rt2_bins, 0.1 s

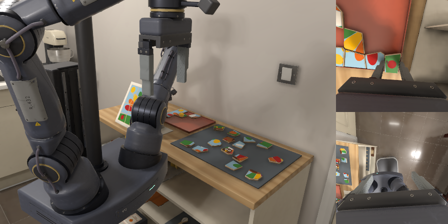R 353 -129 454, 0 0 -100, 0 -100 0, 110. L -179 638 35, 0 0 -100, -23 -97 0, 42. Base. Camera 644 -570 587, -51 79 -35, 84 55 2

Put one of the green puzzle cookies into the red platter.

0 128 128 128 128 128 128 0 128 128 126 128 128 128 168 128 128 128
